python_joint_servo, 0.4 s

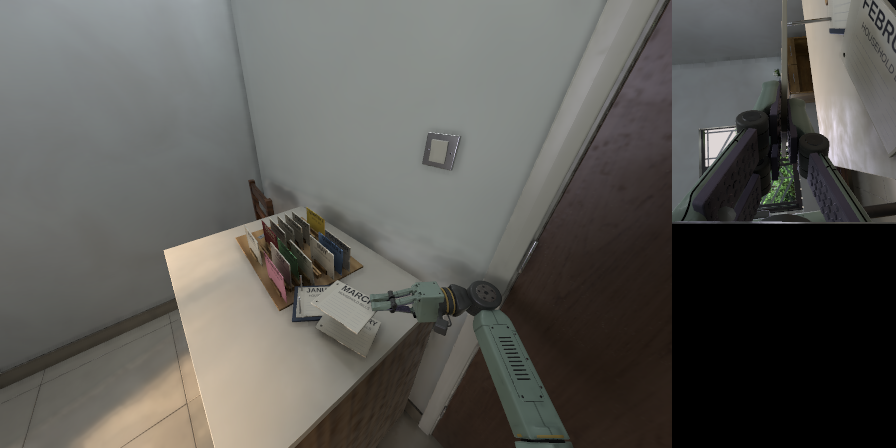R joints 75 57 -73 98 143 -91 23, 634 -8 106, -19 98 -8, -5 -9 -99, 3. Torso joints 618. Base. Camera 245 18 552, 85 17 -50, 20 -98 0
arm.servo_j([1.317, 0.991, -1.268, 1.709, 2.494, -1.590, 0.394])
arm.gripper.move(0.003)
torso.move(0.618)
base.move(0.000, 0.000, 0.000)

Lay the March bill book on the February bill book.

arm.servo_j([1.098, 1.091, -1.243, 1.439, 2.573, -1.776, 0.278])
arm.gripper.move(0.000)
